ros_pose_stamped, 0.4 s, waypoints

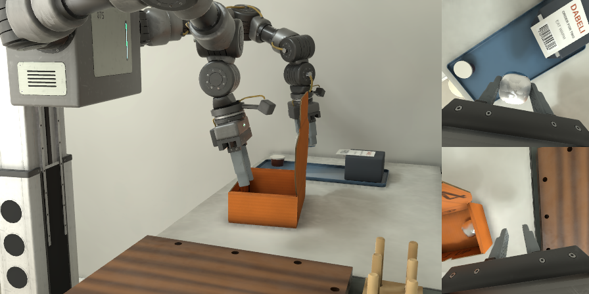R 501 -184 146, 26 0 -97, -1 -100 0, 30. L 588 408 122, 14 11 -98, 61 -79 0, 57. Base. Camera 679 -1144 410, -23 95 -20, 97 23 0
right_pose: {position: {x: 0.5013, y: -0.1843, z: 0.1462}, orientation: {x: 0.992, y: -0.007, z: 0.129, w: 0.001}}
right_gripper: {position: 0.0304}
left_pose: {position: {x: 0.5882, y: 0.4084, z: 0.1216}, orientation: {x: -0.942, y: -0.323, z: -0.082, w: 0.029}}
left_gripper: {position: 0.0572}
base: {forward: 0.0000, left: 0.0000, turn_left: 0.000}

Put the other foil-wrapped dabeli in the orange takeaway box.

right_pose: {position: {x: 0.5011, y: -0.1843, z: 0.1464}, orientation: {x: 0.992, y: -0.007, z: 0.129, w: 0.000}}
left_pose: {position: {x: 0.5528, y: 0.3578, z: 0.1223}, orientation: {x: -0.847, y: -0.524, z: -0.072, w: 0.047}}
left_gripper: {position: 0.0555}
